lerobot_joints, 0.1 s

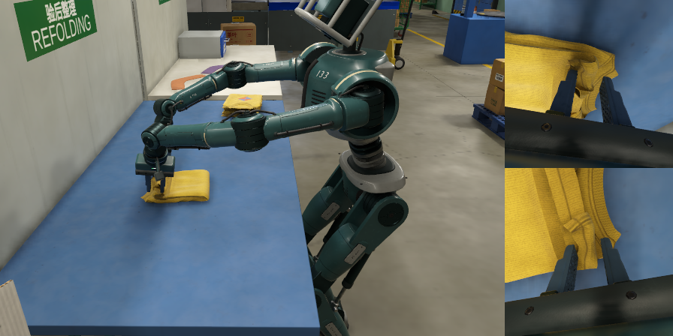R joints 85 16 -100 53 -77 61 -57, 625 -75 843, 14 30 -94, 99 -2 14, 30. L joints 84 13 -99 49 -76 62 -59, 630 57 844, 13 -31 -94, 99 -1 14, 30. Torso joints 360. Base. Camera 451 1260 1477, -9 -90 -43, -99 11 -1
{"right_j1.pos": 84.7, "right_j2.pos": 16.5, "right_j3.pos": -100.4, "right_j4.pos": 53.5, "right_j5.pos": -76.7, "right_j6.pos": 60.8, "right_j7.pos": -56.5, "right_grip.pos": 28, "left_j1.pos": 84.0, "left_j2.pos": 12.8, "left_j3.pos": -99.1, "left_j4.pos": 48.8, "left_j5.pos": -76.4, "left_j6.pos": 62.0, "left_j7.pos": -59.5, "left_grip.pos": 27, "t1.pos": 359.9, "forward.pos": 0.0, "left.pos": 0.0, "turn_left.pos": 0.0}

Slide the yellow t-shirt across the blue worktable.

{"right_j1.pos": 84.7, "right_j2.pos": 16.4, "right_j3.pos": -100.4, "right_j4.pos": 53.2, "right_j5.pos": -77.2, "right_j6.pos": 60.0, "right_j7.pos": -56.7, "right_grip.pos": 27, "left_j1.pos": 83.8, "left_j2.pos": 13.0, "left_j3.pos": -98.9, "left_j4.pos": 49.0, "left_j5.pos": -76.7, "left_j6.pos": 60.9, "left_j7.pos": -59.6, "left_grip.pos": 27, "t1.pos": 359.8, "forward.pos": -0.2, "left.pos": 0.1, "turn_left.pos": 0.0}
